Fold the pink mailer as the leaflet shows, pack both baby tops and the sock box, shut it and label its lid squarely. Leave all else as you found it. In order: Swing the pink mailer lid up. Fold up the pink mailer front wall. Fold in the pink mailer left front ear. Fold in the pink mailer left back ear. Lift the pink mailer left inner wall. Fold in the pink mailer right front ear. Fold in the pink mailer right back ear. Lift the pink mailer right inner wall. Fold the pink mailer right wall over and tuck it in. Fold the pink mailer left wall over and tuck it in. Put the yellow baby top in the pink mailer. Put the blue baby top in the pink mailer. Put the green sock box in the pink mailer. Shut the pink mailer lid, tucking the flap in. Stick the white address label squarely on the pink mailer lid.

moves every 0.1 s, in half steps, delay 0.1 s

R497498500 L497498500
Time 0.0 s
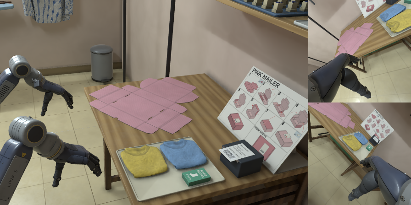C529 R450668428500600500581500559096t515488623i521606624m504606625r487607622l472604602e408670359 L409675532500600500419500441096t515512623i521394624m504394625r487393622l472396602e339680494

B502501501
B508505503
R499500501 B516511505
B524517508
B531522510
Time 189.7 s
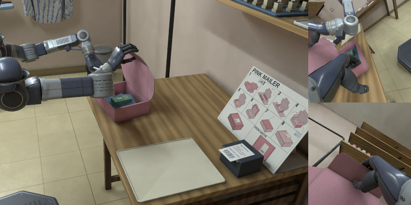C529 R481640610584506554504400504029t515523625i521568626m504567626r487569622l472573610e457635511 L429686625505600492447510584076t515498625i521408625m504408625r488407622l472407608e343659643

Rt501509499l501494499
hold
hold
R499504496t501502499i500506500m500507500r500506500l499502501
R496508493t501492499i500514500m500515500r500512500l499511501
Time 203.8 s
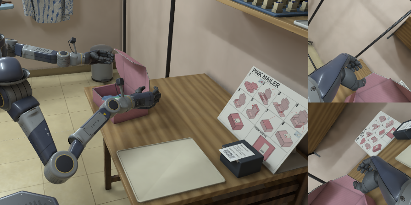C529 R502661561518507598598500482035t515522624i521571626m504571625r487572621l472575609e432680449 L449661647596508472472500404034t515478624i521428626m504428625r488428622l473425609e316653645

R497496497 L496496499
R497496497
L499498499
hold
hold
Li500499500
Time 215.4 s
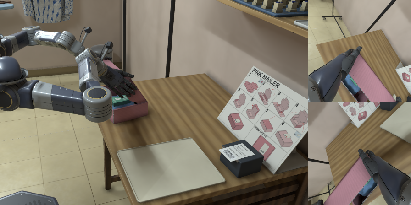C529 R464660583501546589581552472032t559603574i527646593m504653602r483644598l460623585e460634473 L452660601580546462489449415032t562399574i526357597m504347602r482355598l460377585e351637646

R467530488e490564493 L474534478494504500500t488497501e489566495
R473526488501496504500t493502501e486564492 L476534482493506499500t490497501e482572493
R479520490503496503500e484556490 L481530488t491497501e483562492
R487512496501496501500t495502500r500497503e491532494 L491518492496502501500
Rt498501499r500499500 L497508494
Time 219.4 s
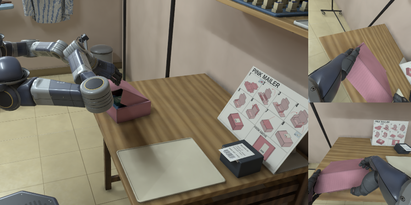C529 R453656574494584554599500511074t515504624i521591625m504593625r488595622l472596606e460623471 L446669597579545458487445417029t556396574i527357596m504347602r482356598l460377585e347652644

R485498524490474482500t500505500i500495500m500495500r500496500l500491502
R483498523488472480500t500502500i500498500m499500500r500495500
R483498523488472480500t501514499i500492499m500498499 Lt499499500
R483498526490474482500t500503500i500498500m500499500
R483500526490474482500t500498500i500501500m500498500
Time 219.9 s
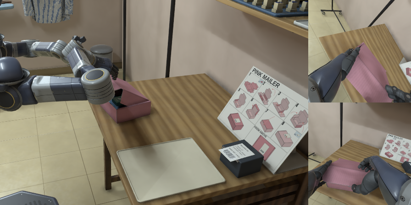C529 R449656581497590543592485537053t515515624i521581625m504585625r488585622l472586609e460619477 L446669597579545458487445417029t556396574i526357596m504347602r482356598l460377585e347653644

R483500523488474480500e499482521 Lt496498500
R483498523488474480500e499480518 Lt494498500
R482498524490474482500e498484523 Lt495498500
R482500524490474482500e498488523 Lt501500500
R482500524490472482500e497488520
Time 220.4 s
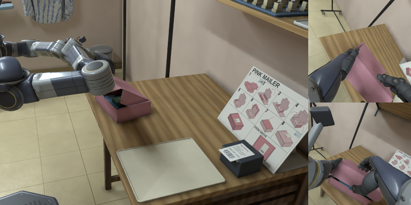C529 R445656588504594534575475561059t515510624i521583625m504584625r488584622l472586609e459614483 L446669597579545458487445417029t554395574i526357596m504347602r482356598l460377585e347652644

R483500523488472480500 Lt501501500
R483500523488474480500 Lt501501500
R481500523490474482500 Lt500501500
R485500519491478486500 Lt500500501
R492498509494488492500
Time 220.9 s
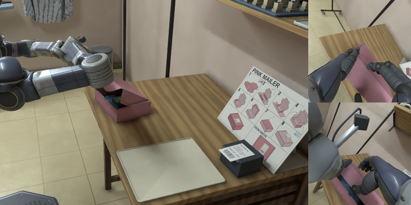C529 R441657594514596526552471580059t515510624i521583625m504584625r488584622l472586609e458611489 L446670597579545458487445417030t556397574i526357596m504347602r482356598l460377585e347653644

Lt499499500
hold
Lt500500499
R501502501497500503500 Lt499499500
R507508507487500507500
R511510511480500512500
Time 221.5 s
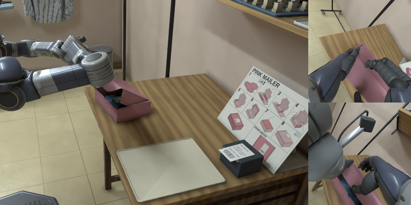C529 R441657595514596524549472583059t515510624i521583625m504584625r488584622l472586609e458610491 L446669597579545458487445417030t557396574i526357596m504347602r482356598l460377585e347652644

R513510513478500514500e495494528 Lt496499500
R513512513478500514500e495496531 Lt493498500
R513512513478500514500 Lt496499500
R510510510480500512500 L497500500t491497501
L497498503t495499500
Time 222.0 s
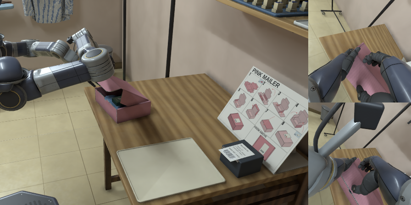C529 R444661598502600503551497586059t515510624i521583625m504584625r488584622l472586609e457609499 L446669597579545458487446417030t556396574i526357596m504347602r482356598l460377585e347652644

R499500499 L496496501t499500500
R497498497500500500500
L497498500t502501500
Lt502500500
Lt502500500
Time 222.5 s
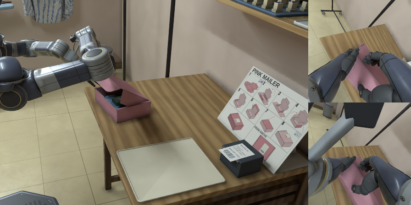C529 R445661598499600498551502586059t515510624i521583625m504584625r488584622l472586609e457610501 L446669598579545458487445417029t553396574i526357596m504347602r482356598l460377585e346652645

hold
L500498497
L516496504
L536494512t501501500
L530504509
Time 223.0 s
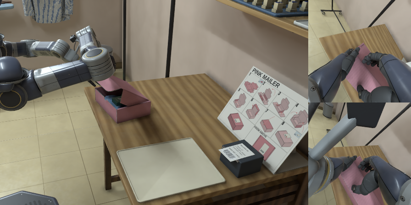C529 R445661598499600498551502586059t515510624i521583625m504584625r488584622l472586609e457610501 L447669598579545458487445417029t555396574i526357596m504347602r482356598l460377585e347652644

L511518500t500500499e501508499
L501526496t500499500e496510499
L499526496
L500526497r499500500l498499499
Lr497499499
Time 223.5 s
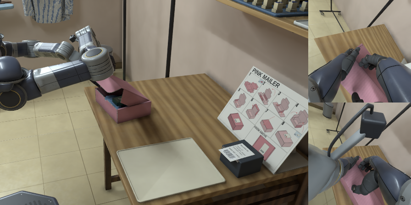C529 R444661598499600498551502586059t515510624i521584625m504584625r488584622l472586609e457610501 L451672600579545459487447416030t557396574i526357596m504347602r485356598l463377586e348653644

R501506501510502493500 Ll496501500
R499510499522502486500 Ll496501501
R496512493527500484500 Lt498500501r494498498l493501499
R497512492528498483500 Lr494498497l494499498
R498512493528500483500e508518472 Lr493498497l493499497
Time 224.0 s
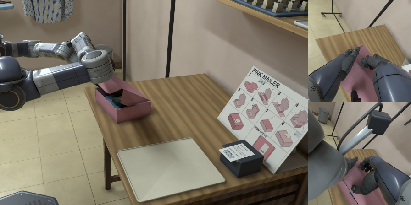C529 R444663598508599512551486585059t515510624i521584625m504584625r488584622l472586609e458611497 L451672600578547460488448415030t557396574i526357596m504347602r486356599l465378587e349653644

R498512493529500484500e507522476 L503516497l492498496
R500514494529500484500 Lr492497496l492498495
R501514496528500483500 Lr491497496l491498495
R503514497528500483500 Lt499499500r491498497l491498495
R506516497528500483500 Lt500499500i501499500r490498497l490499495
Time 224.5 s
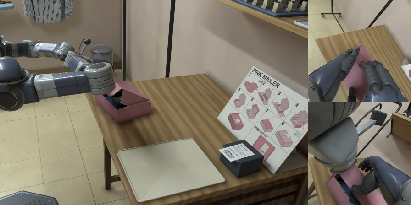C529 R445666597523590538546455577059t515510624i521584625m504584625r488584622l472586609e460620490 L451672599578547460488449415030t555396575i526357596m504347602r485355597l464378587e350653644

R508518500528500483500e505570483 Ll490499494
R513520504527500484500 Lt501500500i501501502r490498497l489498493
R521524512515500490500t500499500 Lt501500500i501501501l489498493
R533526518 Ll489499495
R526520514 Ll491499495
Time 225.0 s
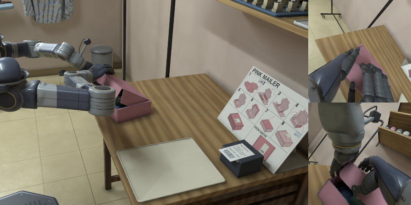C529 R447670599534574558538433564060t515509624i521584625m504584625r488584622l472586609e461637486 L451672600578547460488449415030t556396574i527356596m504347602r483354597l460377582e350653644

R513508507499502501500 Lt501500500i500502502r491500499l491499496
Ll491499497
Rt499501500 Lt499500500i500502502r491500499l491499498
R501504501t498502500 Lr491500499l491499499
R499516496504498496500
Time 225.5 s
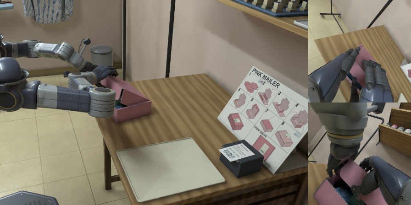C529 R451672600534575557539434564061t516508624i521584625m504584625r488584622l472586609e461639486 L451672600579547460487449415030t557397574i527357597m504347602r483354596l460377581e350653644

R497532492510498493500e494546483 Lr491501500
R497536494504498499500e494530494 Ll491500498
R500530500489500506500
R501524504476500513500t497500500i500497500
R502522507471500516500 Ll492500499
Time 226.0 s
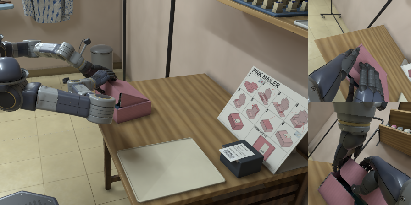C529 R450678599534575558538433564060t516510624i521586625m504584625r488584622l472586609e461643485 L451672599578548460487449415030t556396574i527357597m504347602r482354597l459376583e350652644

R501516504478500512500t497501500i500498501r500499500l500499500
Rt500509499i500496500m500498500r500495500l500495500 Li500499500
R501504501 Lr492501501l492501500
Rt501509500 Lr492502501
R500504503499500501500t500507500 Li500499498r492501500
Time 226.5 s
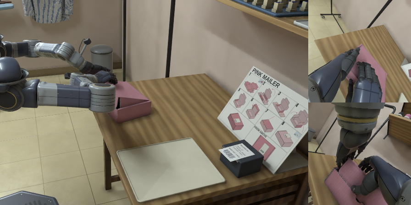C529 R450681599528584546542446573061t516509624i521586625m504584625r488580622l472582609e461635489 L451672599578548460487449415030t556396574i527356597m504347602r482354597l459376584e350652644

R500504500496500504500 Lr492502501
R498504493486506509500 Ll493501500
R497504486478510514500e499446518 Li500499498
R493504482473512516500t499501500 Ll493501499
R493504479472510517500t499494500i500498500m500499500r500505500l500505500 Ll493501499
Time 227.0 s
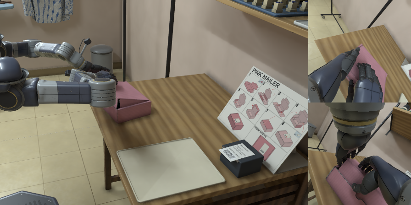C529 R449681598524590538548455575055t516515624i521585625m504584625r488580622l472581609e461629491 L451672600578548460488449415029t556396574i527358599m504347602r482355597l460377585e350652644

R493504473473506519500
R495506470475502517500
R495512473479500516500i500498501e496472493
R498518479485500513500m500497500e497484494
R500526483m500496500e501504493 Lr492500499l493500497
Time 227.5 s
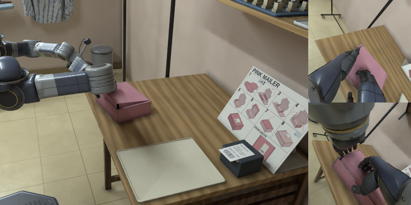C529 R447683590511598515557481580061t515510624i521585625m504586625r488584622l472586609e460618492 L451672600578548460488450415029t556396574i526359600m504347602r482356598l460378586e350652644

R501530487i499496500m500496500e503510494 Ll493500497
R501520493m500497500e501508499 Ll493500496
Re501506499
Ll494499496
Ll494500498
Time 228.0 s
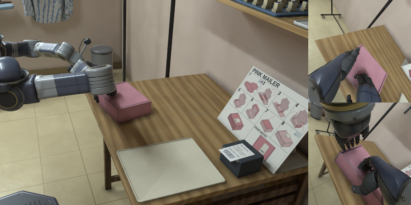C529 R447687587508599512557485581059t515509624i521583626m504584625r488584622l472586609e460619491 L451672600578548460488450415029t556396574i526359600m504347602r482355598l460377585e350652644

R500498500i500500499 L497514500
R500476500 L487498510
R504456496i500502500 L479482519l494500499
R518450473506506494500m500501500e494470460 L471468522r495500499l496501500e456494511
R535454447511510489500e493476435 L465464522r504499500l504499501e456486513
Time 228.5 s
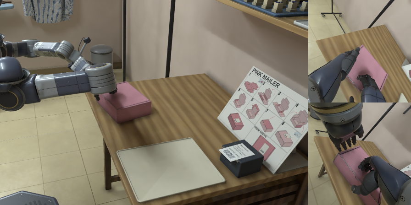C529 R448683587508599511558486581058t515509624i521583625m504582625r488584622l472586609e460617489 L449671602578547459488447416029t556396574i526359600m504347602r475356597l454377582e346652644

R544460434514512486500m500502500e492484417 L464468520r507499500l506499501
R547464431515514487500e492514411 L465470519l506500502
R547464434515514487500e489532411 L468470522l503501502
R548464436515514487500e482532415 L468472522r501500500l501501502
R547464434514514486500e477542414 L468472522
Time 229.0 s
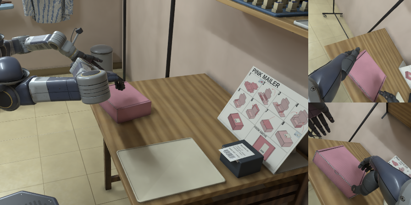C529 R461671571522595523564469570060t515509624i521584625m504584625r488584622l472586609e457616467 L440662608579545458487445417029t556396574i526359600m504347602r482355597l460377584e335649647

R541466440513512487500e475540425 L468474519
R523480464e482518458 L482484510
R507494490501502499500e496502490 L494496503
hold
hold
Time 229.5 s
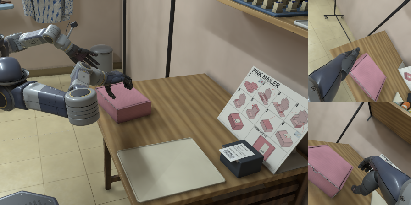C529 R470664559531591529566458562060t515509624i521584625m504584625r488584622l472586609e453623451 L434657612579545458487445417029t556396574i526359600m504347602r482355597l460377585e328647648

hold
hold
Rt500499500i501501500
Rt500494501i501507501m500504501r500493498l501498501
R499500499t500487501i502512501m501512501r500475488l502482499
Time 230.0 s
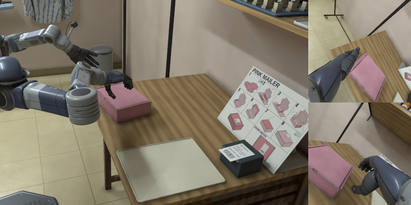C529 R470665560531591528567458562061t515509624i521585626m504584625r488584622l472586609e453622451 L434657612579545458487445417029t556396574i526359600m504347602r482355597l460377585e328647648

Rt500482499i502517499m502518500r502459466l506459485
Rt500485498m502517499r503466453l506456460
Ri501509498r502484463l504475457
hold
Rl500502488
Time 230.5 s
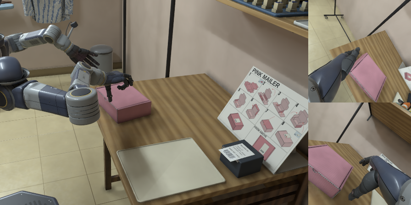C529 R470665560531591528567458562096t515488623i523605624m506606625r490540572l479538568e453623451 L434657612579545458487445417029t556396574i526359600m504347602r482355597l460377585e328647648

Rr500500498 Li500500499
Rr500500498l500501497 Lt504502501i500502502
Rr500500498l500500498 Lt520521513i498510510m500508507r501503503
Rr500500498 Lt520550532i496521516m500523517r502512511l502503504
Rr500500498 Lt495577545i496526517m499534519r504519516l506509510
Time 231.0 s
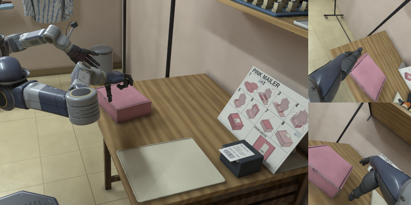C529 R470665560531591528567458562096t515488623i524606624m506606625r490540568l478539560e453623451 L434657612579545458487445417033t569408581i525367608m504352607r483357599l460377585e328647648

Lt451589537i497522512m499534513r504525517l510516515
Lt446566519m500523507r503525513l508511510
Lt459538502m500512503r502518508
Lt483516497l502505503
Rt500501500i500499500m500499500 Lt491502499i500502500m500503500r500504501
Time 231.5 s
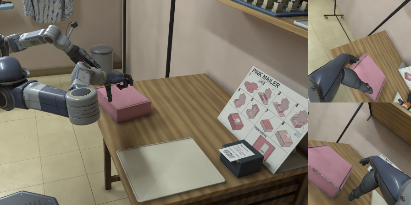C529 R470665560531591528567458562096t515488623i524606624m506606625r490540566l478539559e453623451 L434657612579545458487445417096t521508624i521393624m504393625r487391621l470394601e328647648

R517506511507504493500t500509501i500491501m500490500 L497498506507508498500t496489501i500509502m500510500r500510500l502507504
R549518530515508481500t500513501i500486501m500488500 L496500516515518496500t498488501i500514501m500512500r500512500l501511505
R569528541519510474500t500514501i500486500m500488500 L496502521520526494500t500488500i500514501m500512500r500511500l500511505
R571530544519510471500i500488500m500488500e513588538 L496502524523528494500t500491500i500511500m500512500r500512500l500510503
R571530544521512473500i500488500m500488500e508584544 L495502523524526493500t500490500i500511500m500512500r500512500l500512501
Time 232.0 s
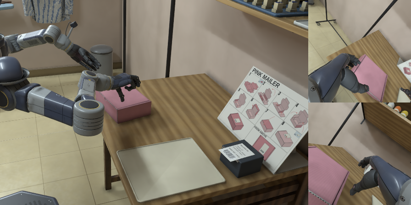C529 R482669567545582536563443552074t515503627i523590625m506592625r490540566l478539559e455635456 L434657616573548452473456414073t515496625i521410626m504407625r488406622l472409609e323648647

R571528544522512471500t500503498i500487500m500488500e501588545 L496500521524526493500t500488500i500511500m500512500r500511500l500512500
R571530544522510471500t500510500i500488500m500488500e494588547 L496500521523528494500t500490500i500511500m500512500r500512500l500510500
R573532543521510470500t500512500i500495500m500489500e491580555 L496502521523528494500t500491500i500512500m500512500r500512500l500511500
R551522530515508479500t500512500i500495500m500495500 L496502521523526494500t500491500i500513500m500512500r500512500l500512500
R520508514507504490500t500505500i501500500m500499500 L495500520523526494500t500490500i500513500m500512500r500512500l500511500
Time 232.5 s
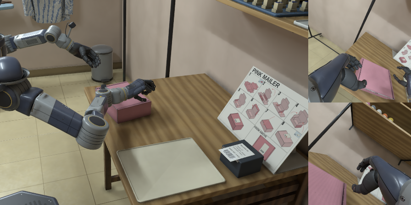C529 R502677580567560544550420534045t515514625i523574625m506573625r490540566l478539559e455657468 L433659622563556446449477417039t515481625i521428626m504427625r488426622l472428609e314650645

Rt501509499i500493499m500494499r500501499l501500499 L495500520524528493500t500489500i500507500m500511500r500511500l500505500
Rt500502500i500499500m500498500r500501500l501500500 L495500520524528493500t500493500i500505500m500506500r500506500l500503500e486498497
Rt500509499i499496500m500496499r500500499 L495502520523528494500t500494500m500503500r500504500e494502497
Rt501522494i499490498m500491497r500500497l500500498 L497502520523528494500t500495498i500504499m500502499e499506499
Rt500500501i500501500m500502500r500499500l500500501 L497500520524526493500t500497500i500501500m500501500
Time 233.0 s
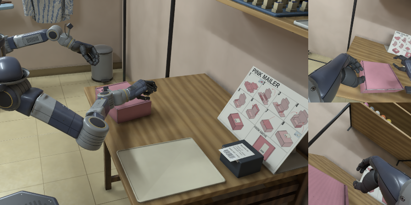C529 R504677581569558544548418531029t515525624i523569625m506569624r490540566l479539559e455660471 L431659628552564443428497431015t515469625i521439626m504439626r488438622l472437609e310650644

Rt500492502r500500501l500500501 L495500520524526493500t500499500
L495500520524528493500i500499500
Rm500502501 L496500518525528494500
L497502517524528495500
L497502517523528494500
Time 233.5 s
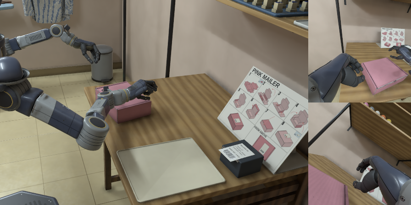C529 R504677581569558544548418531034t515522625i524571625m506572625r490540566l479539559e455660471 L430660634542574447413515453012t515467625i521440625m504440626r488439622l472437609e311654644

Ri500501500 L496502518524526493500
L495500520524526493500
L496500518523528494500e518498504
L496502518523528494500
L496500518525528494500
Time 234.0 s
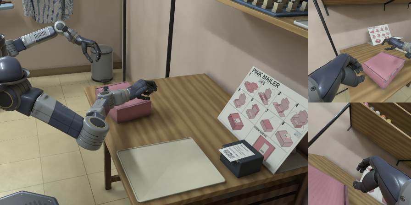C529 R504677581569557544548418531035t515522625i524572625m506572625r490540566l479539559e455660471 L429661640533583454406528482012t515467625i521439625m504440626r488439622l472437609e316656644

L495502517525526494500
L495502517523526494500
L496502518523528494500
L496500518523528494500
L495500517523526494500
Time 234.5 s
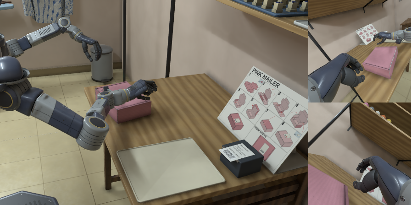C529 R504677581569558544548418531035t515522625i524572625m506572625r490540566l479539559e455660471 L428662646528590466407534514012t515467625i521439625m504440626r488439622l472437609e322655645

L495502517523526494500
L495502517525528494500e521482507
L495502517525528494500e521480507
L495502517523526494500e523484505
L496500513515520496500e517488503
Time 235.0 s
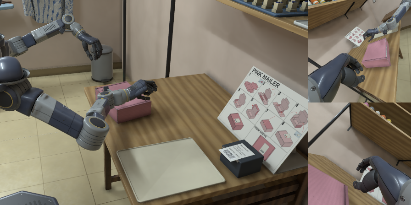C529 R504677581569558544548418531035t515522625i524572625m506572625r490540566l479539559e455660471 L426663652526595480416532544012t515467625i521439625m504440626r488439622l472437609e327652646

hold
hold
hold
B500497500
B500490498
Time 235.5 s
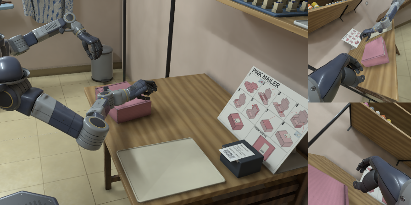C529 R504677581569558544548418531035t515522625i524572625m506572625r490540566l479539559e455660471 L426664653526595483420531551012t515467625i521439625m504440626r488439622l472437609e329650647

B501480496
R503500491 B502469494
B502459492
B502452491
B502445490
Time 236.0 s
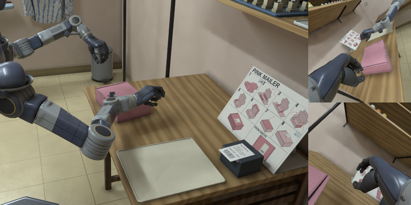C529 R514677564570558542549418530035t515522625i524572625m506572625r490540566l479539559e461660458 L438664638525595482421531553012t515467625i521439625m504440626r488439622l472437609e339650636

B502440489
B502436488
B503434487
B503434487
B503435487
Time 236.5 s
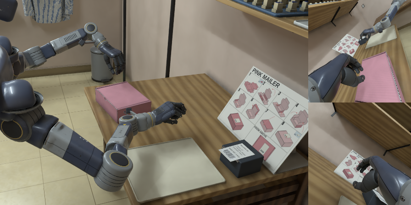C529 R533677532572558539550418528035t515522625i524572625m506572625r490540566l479539559e477660425 L460664609525595481423531556012t515467625i521439625m504440626r488439622l472437609e363650609

B502437488
B502441489
B502447490
B502454491
B502462492
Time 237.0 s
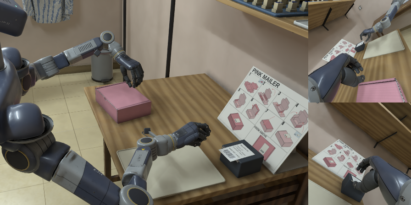C529 R554677492573558536551418526035t515522625i524572625m506572625r490540566l479539559e492660391 L485663572524595481426531560012t515467625i521439625m504440626r488439622l472437609e385650580

B501472494
B501482497
B501492499
hold
hold
